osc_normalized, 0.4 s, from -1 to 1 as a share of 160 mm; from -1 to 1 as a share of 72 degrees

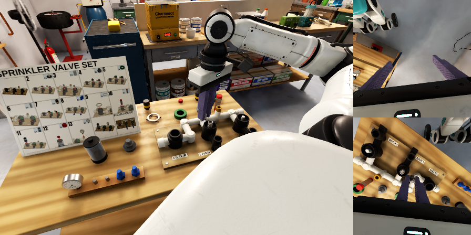R 309 -428 145, 1 1 -100, 17 99 1, 16. L 346 440 338, 0 0 -100, 0 100 0, 128. Base. Head -50 42. Camera 124 -64 488, 48 -57 -67, -77 -64 0

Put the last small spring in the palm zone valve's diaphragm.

[-0.299, -0.501, -0.017, 0.000, 0.000, 0.000, 1.00, 0.000, 0.000, 0.000, 0.000, 0.000, 0.000, -1.00, 0.000, 0.000, 0.000, 0.000, 0.000]
